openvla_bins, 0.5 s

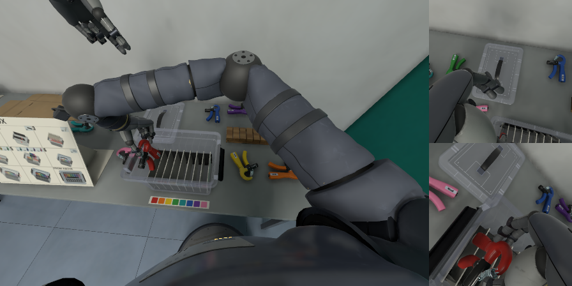R -242 10 487, 8 78 62, 8 -62 78, 49, tips 15 14 124, 25 78 125, 6 78 125, -11 43 56, -22 42 51. L -228 -244 355, 51 61 61, 46 41 -79, 74, tips 15 -3 124, 24 -92 125, 6 -92 126, -10 -40 66, -22 -39 59. Base. Camera 620, 0 -59 -81

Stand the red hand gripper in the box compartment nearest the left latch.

128 144 154 127 129 126 91 128 128 128 128 128 128 128 128 128 128 128 128 128 128 128 128 128 128 128 128 128 199 128 128 128 128 128 128 128 128 128 128 128 128 128 128 128 128 128 128
